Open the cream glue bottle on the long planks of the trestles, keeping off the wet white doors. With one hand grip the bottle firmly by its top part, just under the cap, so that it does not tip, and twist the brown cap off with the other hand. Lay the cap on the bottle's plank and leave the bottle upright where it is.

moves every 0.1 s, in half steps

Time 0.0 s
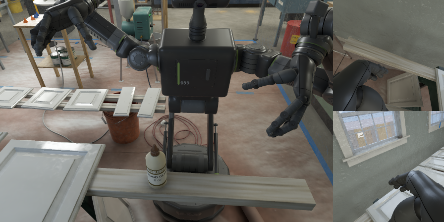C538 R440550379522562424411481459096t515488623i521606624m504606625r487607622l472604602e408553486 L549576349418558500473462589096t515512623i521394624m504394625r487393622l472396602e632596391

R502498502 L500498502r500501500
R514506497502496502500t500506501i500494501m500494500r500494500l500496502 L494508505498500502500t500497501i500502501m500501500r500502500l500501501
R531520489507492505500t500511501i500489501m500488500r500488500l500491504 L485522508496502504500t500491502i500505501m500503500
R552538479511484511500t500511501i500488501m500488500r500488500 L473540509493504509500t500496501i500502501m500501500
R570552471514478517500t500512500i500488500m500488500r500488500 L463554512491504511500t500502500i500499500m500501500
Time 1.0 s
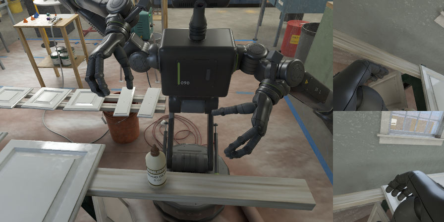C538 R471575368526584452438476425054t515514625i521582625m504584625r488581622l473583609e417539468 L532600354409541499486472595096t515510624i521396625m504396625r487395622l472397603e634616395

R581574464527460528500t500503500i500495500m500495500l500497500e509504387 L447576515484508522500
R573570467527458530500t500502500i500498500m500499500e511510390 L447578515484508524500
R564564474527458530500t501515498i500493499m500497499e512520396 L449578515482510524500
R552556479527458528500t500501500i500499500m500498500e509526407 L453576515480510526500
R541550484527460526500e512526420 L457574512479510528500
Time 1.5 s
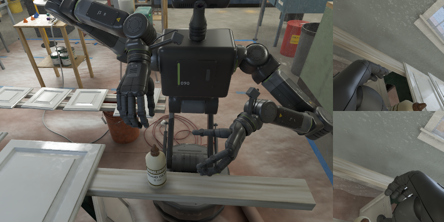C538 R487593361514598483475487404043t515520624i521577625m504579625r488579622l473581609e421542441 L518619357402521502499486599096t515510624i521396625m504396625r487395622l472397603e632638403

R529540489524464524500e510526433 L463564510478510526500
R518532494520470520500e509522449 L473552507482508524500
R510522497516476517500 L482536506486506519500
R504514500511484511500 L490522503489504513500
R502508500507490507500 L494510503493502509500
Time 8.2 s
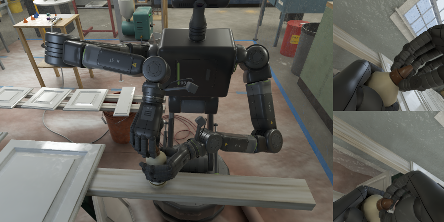C538 R488621361500600500474500404017t516532623i521566625m504561624r488561622l472563609e421566413 L480634361401505510509500600018t516474622i521437624m504445623r488441621l473424609e595665409

R502498500500452500500t501520493i499484495m500497499l500498500
R502498502500438500500t500523491i499483494m500497499e457514536
R502498502500424500500t499526490i500481494m500497499
R502498502500412500500t497525490e460510544
R504498502500406498500t495524490i501479493e470504539
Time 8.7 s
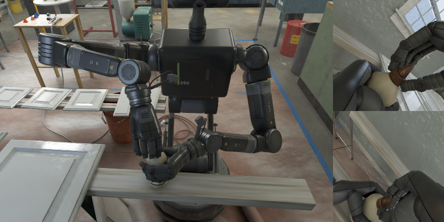C538 R488621361500600501535501406015t520533623i520567626m504559623r488558622l472561609e411569422 L480634361401505509509500600018t516474622i521438624m504445623r488441621l473424609e595666410

R506498501500404498500t494524490
R506498499498406500500
R504498500498408500500t502522491i499481494m501495498e494548480
R504498502500406500500t505521492i499482494
R502498504500402500500e522528460
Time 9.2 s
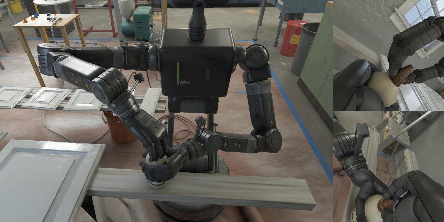C538 R488621360500600500592500462015t511533623i522565626m504561624r488558622l472561609e408577421 L480634361401505509509500600018t515475622i521438624m504445623r488441621l473424609e595665410

R504498504500398500500t506521492i498484494e538498456
R507498505500396500500e551484449
R507498505500398500500
R505498506500412500500t506523491i499483494
R503498506500430500500
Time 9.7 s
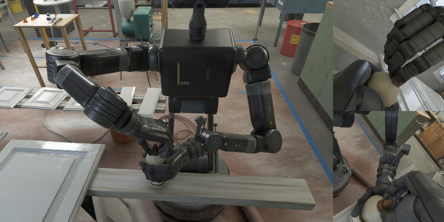C538 R489621360501600500593499537016t513532623i521565625m504561624r488558622l472561609e420577408 L480634361401505509509500600018t515475622i521438624m504445623r488441621l473424609e595666410

R503498506500458500500t506525490i500482494
hold
R501498506500496502500
R501498506
hold
Rt503514496i499490497m500497499
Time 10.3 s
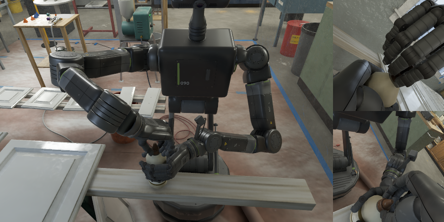C538 R489621360501600500584499554016t513531624i522565625m504560624r488558622l472561609e424578405 L480634361401505509509501600018t515475622i521439624m504445623r488441621l473424609e595666410

Rt500501500i500499500m500499500
R501498506500502502500t500499500i500501500m500501500r500501500l500501500
Rt500499500i500502500m500502500r500502500l500502500
R500500504500512502500t501500500i500503500m500503500r500503500l500503500
R500500504500532502500t501499500i500503500m500503500r500503500l500503500
R500498504500558502500t502492500i500507500m500508501r500511500l500510500
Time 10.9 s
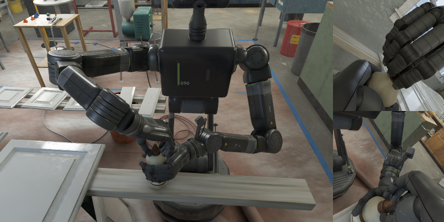C538 R489621361500600501591499540024t512527624i522569625m504564624r488562622l472565609e422577406 L480634361401505509509500600018t515475622i521438624m504445623r488441621l473424609e595665410

R500498502498582500500t504490500i499507500m500510501l500511500
R500498502498596500500i499504500r500509500l500510500
R500498502500602500500t501497500m500504500r500506500e454474565
R500496502500602500500m500502500l500503500
R502496502500598500500
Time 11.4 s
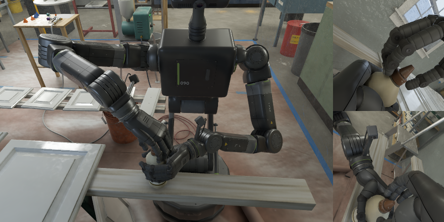C538 R488621361500600500591500458040t515519624i521574626m504574625r488575622l472577609e411571421 L480634361401505510510500600018t515475622i521438624m504445623r488442621l473424609e596665409

R502496502498592498500t500501500
R504498504500586498500e528412539 Lt502480496i499510497r500504498l499501500
R502498504500582500500
R502496502500580500500e556418517
R502498502500582500500e544454496
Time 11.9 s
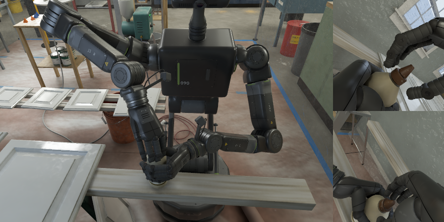C538 R489621361500600500539500408040t515519624i521574626m504574625r488575622l472577609e419550430 L480634361401505510510500600019t515475623i521439624m504445623r488443620l472425609e596665409

R502498500500586500500e532488473 Lt502479495i500509498r501502500l500502500
R500498500500592500500e529512451
R500498500500596500500e532530433
R502498500500586500500e523554421
R504498502500566500500e506588417
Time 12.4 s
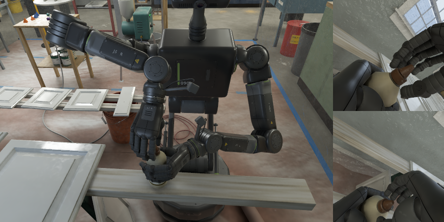C538 R489621361500600500464500407040t515519624i521574626m504574625r488575622l472577609e426554418 L480634361401505509509500600019t516475623i521438624m504445623r488442620l472425609e595665409

R500498502500538500500e497574444
hold
hold
R502498504 Lt500480496r500503499l501502500
hold
hold
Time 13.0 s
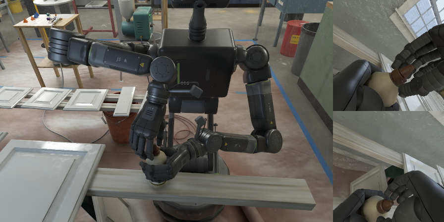C538 R488621361500600500454500411040t515519624i521574626m504574625r488575622l472577609e426563410 L480634361401505510510500600019t515476623i521438624m504445623r488442620l473426609e595665410

Rt500502500i500497500m500498500r500496500l500497500
R502498500t500508500i500491500m500492500r500491500l500491500
Rt500511500i500488500m500488500r500487500l500488500e498508496
Rt500511500i500492500m500489500r500494500l501490500
R502498502500498500500t500503500i500494500m500495500r500495499
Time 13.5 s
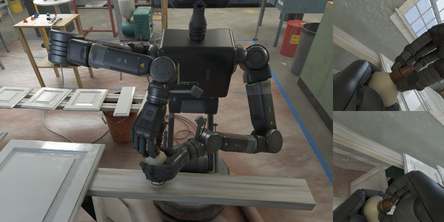C538 R489621361500600500454500411020t515528625i521565626m504562625r488564622l472564609e426564410 L480634361401505510510500600019t515476623i521438624m504445623r488442620l473426609e595665409

R502498502500494500500t500503499i500496499m500500499r500495500l500495500
R502498502500474500500t501514495i499490496m500498498r500495500
R502498502500448500500t503525491i499485495m500495498
R500496502500424500500t503528489i499483494m500494498
R500496502500408498500t503527490i499482494m501494498r500499500l500499500e435530551
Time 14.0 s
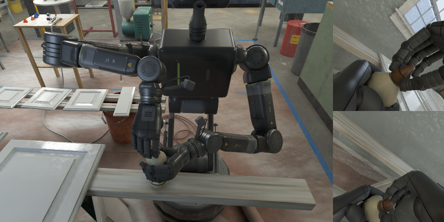C538 R489621361500600501494501400017t515530623i521564626m504561624r488558622l472560609e419567415 L480634361401505510510500600019t515476623i521438624m504445623r488442620l473426609e595665409

R500496502500402498500t502519494i499485495m501496499e443524552
R500496502500402500500t502521493i499484495m500495499r500499500e462504546
R502496500498404500500t502524491i500482494m500494498
R504496500498408498500t503526490i500481493
R504496500498410498500t502525491i499482494
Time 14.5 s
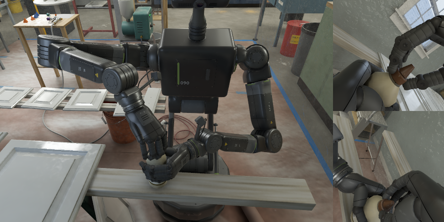C538 R489621361501600500570500428017t515530624i522564626m504561625r488557622l472560609e409572424 L480634361401505509509500600019t515476623i521438624m504445623r488442620l473426609e595665410

R502496502498408500500t502524491
R502496504500404500500t502523492i499483495
R504498504500402500500e530508459
R504498504500402500500t502521493i500484495m501496498e544488454
R504496504498400500500t502519494i499485495
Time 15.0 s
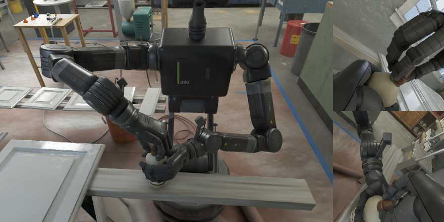C538 R489621360500600500600500496017t515530624i522564626m504561625r488557622l472560609e413576415 L480634361401505509509500600019t515476623i521438624m504445623r488442620l473426609e596665410

R504496504498404500500t502518494i499486495
R502494502500420500500t501513496i499489496m500498499
R502494502500442500500t502514496
R502490504500470500500m500497499
R500488504t503517495i499487496
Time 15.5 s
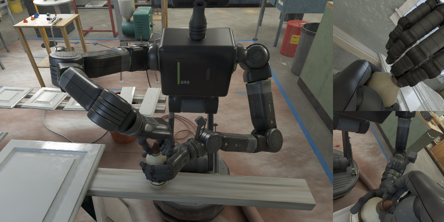C538 R489619361501600500584499554018t515530624i522564626m504562625r488557622l472560609e424578405 L480634361401505509509500600019t515476623i521438624m504445623r488442620l473426609e596665410

Rt503518495i499486496m500496499
Rt503519494
hold
Rt502517495m500496498
Rt502516495 Lt501482496i500507498l500501500
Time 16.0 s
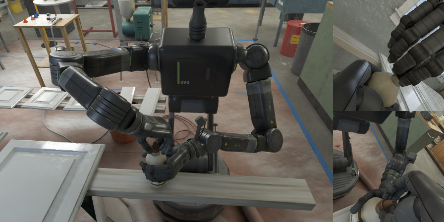C538 R489619361501600500584499554018t515530624i522564626m504562625r488557622l472560609e424578405 L480634361401505510510500600019t515476623i521438624m504445623r488442620l473426609e596665410

R502488502t503515495i498487495 Lt500492499i500503500r500501500
R500476502i498487496 Lt500501500i500499500r500499500l500499500
R476470504500522502500 Lm500499500
R442472508500552502500t502518494i499486495 L500498502500498500500t500500499i500499500m500497500r500498500l500498500
R407482511500574500500 Lt500499500i500499500m500497500r500497500l500497500
